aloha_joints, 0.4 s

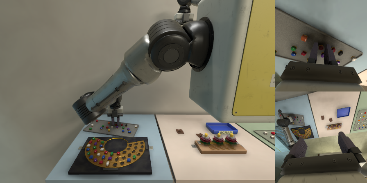R joints 124 4 -99 67 124 -97 63, 525 46 569, 0 0 -100, 0 -100 0, 94. L joints 28 46 -34 79 52 -84 16, 511 439 28, 1 0 -100, 3 -100 0, 21. Torso joints 420. Camera -340 317 456, 97 -2 -25, -2 -100 1
[0.486, 0.804, -0.592, 1.371, 0.916, -1.474, 0.273, 0.22, 2.162, 0.063, -1.732, 1.166, 2.159, -1.699, 1.093, 1.00, 0.420]

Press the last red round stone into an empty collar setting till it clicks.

[0.486, 0.798, -0.597, 1.356, 0.912, -1.462, 0.258, 0.00, 2.162, 0.063, -1.732, 1.166, 2.159, -1.699, 1.093, 1.00, 0.420]
